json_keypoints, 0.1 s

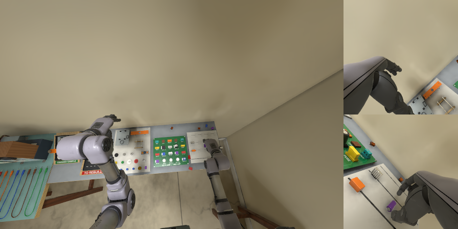R 362 -283 50, 18 -12 -98, 97 16 16, 23, tips 15 20 125, 23 72 126, 5 44 74, -11 40 66, -27 38 59. L 428 265 373, 6 6 -100, -99 15 -5, 96, tips 15 12 123, 26 -105 124, 5 -106 125, -16 -106 122, -40 -102 103. Base. Head -6 64. Camera 221 -6 930, 43 -4 -90, -10 -100 0
{"right": {"points": [341.3, -268.5, 167.7, 341.7, -285.9, 47.1, 383.2, -279.2, 53.8], "thumb": [15.3, 20.3, 124.7], "index": [22.7, 72.2, 125.6], "middle": [5.0, 43.5, 74.2], "ring": [-11.3, 40.3, 65.8], "little": [-27.1, 37.7, 59.2]}, "left": {"points": [419.7, 257.2, 492.8, 370.3, 273.5, 370.1, 484.7, 255.7, 376.4], "thumb": [15.0, 12.2, 123.0], "index": [25.9, -105.4, 124.4], "middle": [5.0, -106.2, 125.3], "ring": [-16.1, -106.3, 121.7], "little": [-39.7, -101.9, 103.2]}, "base": [0.0, 0.0, 0.000], "head": [-0.099, 1.122]}

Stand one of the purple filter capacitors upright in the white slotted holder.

{"right": {"points": [329.3, -264.2, 166.2, 341.3, -288.0, 47.3, 380.7, -275.5, 56.3], "thumb": [15.4, 20.4, 124.7], "index": [22.8, 72.0, 125.6], "middle": [5.0, 43.5, 73.7], "ring": [-11.4, 40.3, 65.9], "little": [-27.3, 37.6, 59.3]}, "left": {"points": [419.7, 257.1, 492.8, 370.3, 273.5, 370.1, 484.7, 255.7, 376.5], "thumb": [15.0, 11.9, 123.1], "little": [-39.5, -102.2, 103.5]}, "base": [-0.1, 0.0, 0.000]}
